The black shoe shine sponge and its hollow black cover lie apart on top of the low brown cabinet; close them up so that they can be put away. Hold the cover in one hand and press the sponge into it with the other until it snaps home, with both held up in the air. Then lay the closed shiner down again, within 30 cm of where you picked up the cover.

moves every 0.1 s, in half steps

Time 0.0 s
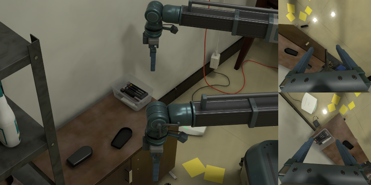C544 R518799607500600500502500400080e543736603 L517799476500600500501500400080e542736477

R502496499500500500490 L500496500500500500490
R500496500497502502500 L495496511504506502500
R498496504491508504500 L486496525511514505500
R497494507486512508500 L479494539516524506500
R495494506483514507500 L473494548519528506500
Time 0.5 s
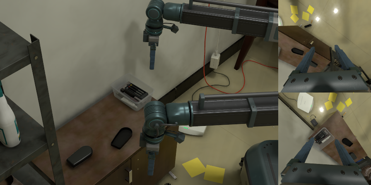C544 R518799608497600494497494400073e544736606 L514799481498600507491507401070e541736477

R495492506481516508500 L471490552520530508500
R493490507480516509500 L472490554521530509500
R494488509481516511500 L473486556521532509500
R494486509481516508500 L475484554521532509500
R494484509481516508500 L475484554521532509500
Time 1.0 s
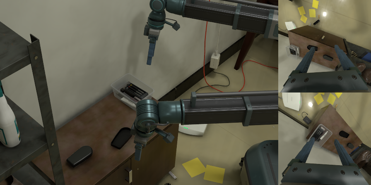C544 R516797610487596477483475405070e548736616 L506797496496596528460524411070e535736479

R492482510480516509500 L476482553520530511500
R492480510480516509500 L477480555521530512500
R494480509481516508500 L479478554521530512500
R495478511481518508500 L481476553521530512500
R494476512481516508500 L481474553521530512500
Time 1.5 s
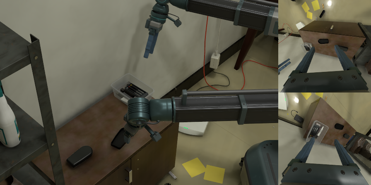C544 R514793613475590463471457414070e553736626 L500792511496589546435533431070e529736481

R492474513480516509500 L482474551521530512500
R492474513480516509500 L484472550521530512500
R495472513481516508500 L486470549521530512500
R495472513481516508500 L486470549521530512500
R493470515481516508500 L487468551521530512500
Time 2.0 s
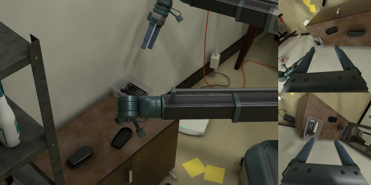C544 R512787616463580453464441428070e558736634 L496786524502578562416535458070e521736484

R494468516480516509500 L488468550522530514500
R494466516480516509500 L489468547520528515500
R495466518481516508500 L491466546520528515500
R494466519481516508500 L491466546522528514500
R495464521481516508500 L492464545522528514500
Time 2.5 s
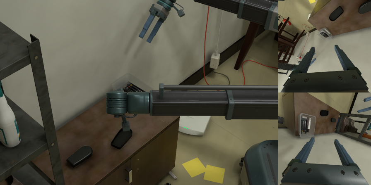C544 R510779621450568446459427446070e563736642 L493778536511566574405529488070e513736488

R497464520481514508500 L494464543522528514500
R497462520481514508500 L494464543521528517500
R496462522480516509500 L494464541521528517500
R496460522480516509500 L496464539523528516500
R497460524481514508500 L496464539522528514500
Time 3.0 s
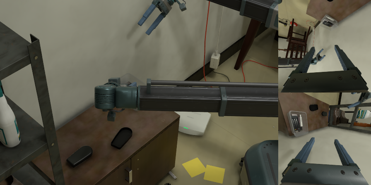C544 R509770627438554443459416465070e569736649 L491770547522553582403514517070e504736494

R499460523481514508500 L498464538522526514500
R499462523481514508500 L498466536522524514500
R501464522484512509500 L499468530519522513500
R500474514489508505500 L499478520514516510500
hold
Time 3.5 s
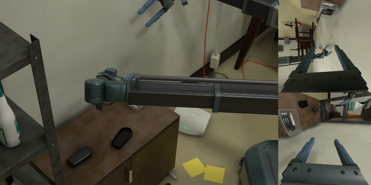C544 R508763632429542443461410481070e573736653 L490764555533543584407500536070e495736500

hold
L502494499
hold
hold
R502494499
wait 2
R502494499500500500500
R502498499 L502500499
R502506499e502510499 L502508499e498510501
R502516499e500520497 L502516499e498520501
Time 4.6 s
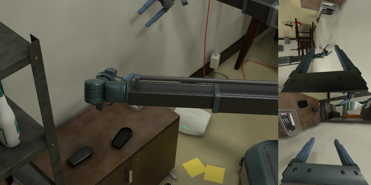C544 R508764632429542443462410481070e573737653 L490765555533543584407500536070e495737500

R502524499e500528497 L500524500e498528501
R502532499e500536497 L500532500e498536501
R502538499e500542497 L502540499e498542501
R502546499e499544498 L502546499e500544503
R502552499e498546497 L502552499e500546503
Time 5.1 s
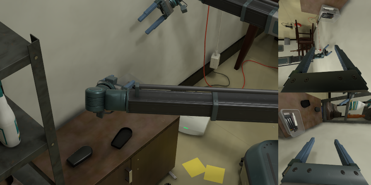C544 R508774632429542443461410481070e573747653 L490774555533543584407500536070e495747500

R502554499e498546497 L502554499e501546504
R502550499e499546498 L502552499e500546503
R502546499e499546498 L502548499e498546501
R502548499e499546498 L502548499e498546501
R502548499e499546498 L502546499e498546501
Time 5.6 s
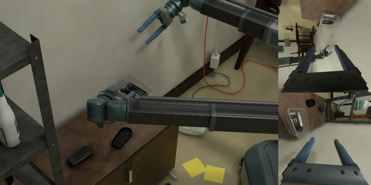C544 R508787632430543443460410480070e573759653 L490788555532545583407500536070e495759500

R502546499e499546498 L502546499e498546501
R502546499e500546500 L502546499e498546501
R500546500e500546500 L502548499e498546501
R500546500e500546500 L500548500e498546501
R502548499e499546498 L500548500e498546501
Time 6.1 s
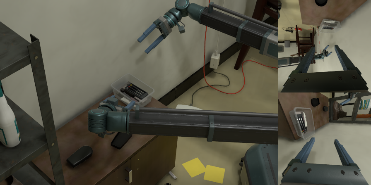C544 R508799632430543443461410480070e573772653 L490800555532545583407500536070e495772500

R502548499e500546497 L502548499e498546501
R502546499e499546498 L502548499e498546501
R502546499e500546500 L502548499e498546501
R502546499e500546500 L502546499e498546501
R500546500e500546500 L502546499e498546501
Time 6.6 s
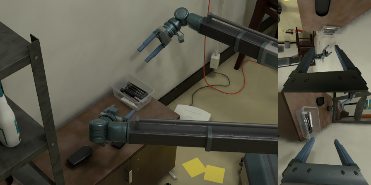C544 R508812632430543443461410480070e573784653 L490813555532545583407500536070e495784500

R500548500e500546500 L500548500e498546501
R502548499e499546498 L500548500e498546501
R502548499e500546497 L502548499e498546501
R502546499e500546500 L502548499e498546501
R500546500e500546500 L502548499e498546501
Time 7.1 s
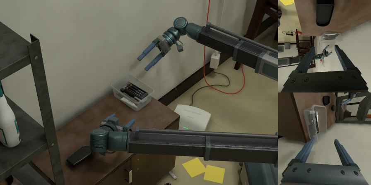C544 R508825632430543443460410480070e573797653 L490825555532545583407500536070e495797500

R500546500e500546500 L500546500e498546501
R501548502e500546500 L500546500e498546501
R503544500e502546499 L502544499e497546500
R502538499e503546500 L502540499e499546498
R502532499e503542500 L502532499e498542497
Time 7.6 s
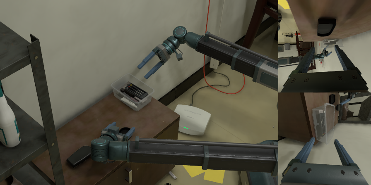C544 R508837632430543443461410481070e573809653 L490837555532544584407500536070e495809500

R502522499e502530499 L500522500e497530500
R502510499e502516499 L502510499e497516500
Re500506500 L502502499e497506500
Le497502500
R500496500
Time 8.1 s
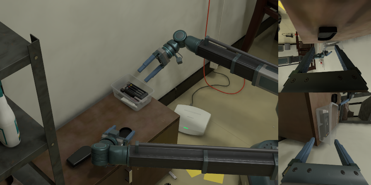C544 R508840632429542443462410481070e573814653 L491841555533543584407500536070e495814500

L500496500
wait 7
L502496499
hold
hold
hold
L502508503494502502500
L504522509489502505500
L504526512485502506500
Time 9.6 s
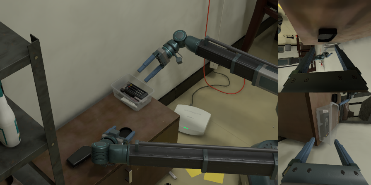C544 R508840632429542443462410481070e573814653 L491843556533546583407500537070e496814502

L505524511486502505500
L504520509489502505500
L503516508492500506500
L503516505491500504500
L503514505492500503500
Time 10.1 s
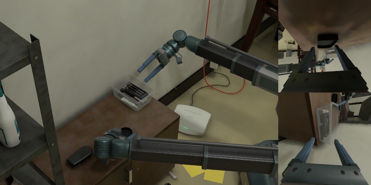C544 R508840632429542443462410481070e573814653 L492849558531557576407500538070e497814507

L502506503495500503500
L501500502498500501500
hold
L502496499500500500480
hold
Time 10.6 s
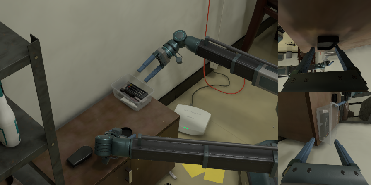C544 R508840632429542443462410481070e573814653 L492851559531559575407500538070e498814508

hold
L500496500
hold
L500496500500500500494
hold
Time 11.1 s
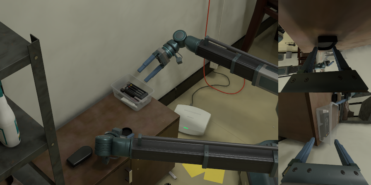C544 R508840632429542443462410481070e573814653 L492851559531559575407500538050e498814508

L500496500500500500490
hold
L502496499500500500505
hold
L500496500
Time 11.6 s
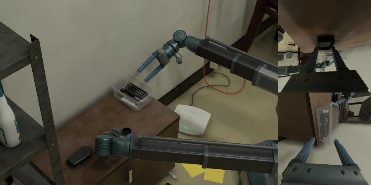C544 R508840632429542443462410481070e573814653 L492851559531559575407500538043e498814508

L500496500
hold
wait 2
L502496499500500500497
L500496500500500500508
hold
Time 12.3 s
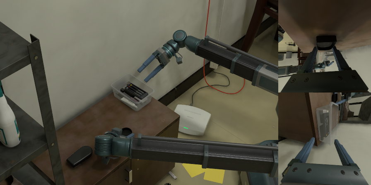C544 R508840632429542443462410481070e573814653 L492851559531559575407500538051e498814508

hold
L502496499
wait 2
R502494499 L501476502509498496500
R502490496497498502500 L501458504519494489500
R501482492492496503500 L496448505522488482500
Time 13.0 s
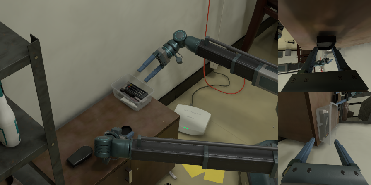C544 R509840632429541442462409482070e573814653 L492847559531553579407501536050e497814506

R502476489491494504500 L495448506518484477500
R504472488487494506500 L492456506513480474500
R504466488486494508500 L491464504508476473500
R505464487486492508500 L490472502505476472500
R505462487486492508500 L490476502502476472500
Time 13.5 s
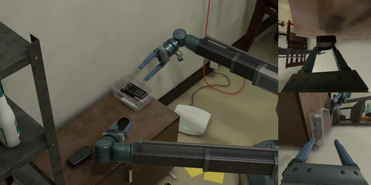C544 R509833629431531434467406490070e573814655 L490838561526538589404520519050e498814502

R505462487487492509500 L488480504500476473500
R504462485487492509500 L488484504500476473500
R504462485487490509500 L490484502500476473500
R503464483489490508500 L490486502500476473500
R501468480489492508500 L490486502500478473500
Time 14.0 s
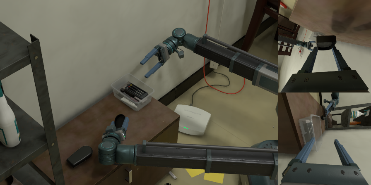C544 R510825625435517426475403499070e571814657 L486835562515533593410544499050e502814500

R496472476490492507500 L488486501502478472500
R490476472492492506500 L487484499502478472500
R488480469493492505500 L488486501502476472500
R484484463495492503500 L488486501502476472500
R479488456497492502500 L490486500505478472500
